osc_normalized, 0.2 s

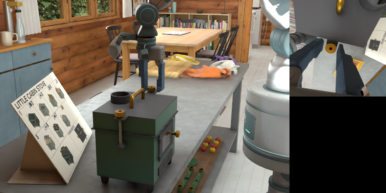R 541 75 255, 0 0 -100, 94 -33 0, 41. Base. Camera 479 1291 590, 5 -96 -29, -100 -5 0

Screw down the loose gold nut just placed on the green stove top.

[-0.004, 0.045, -0.001, -0.006, 0.009, 0.684, 0.09, 0.000, 0.000, 0.000]
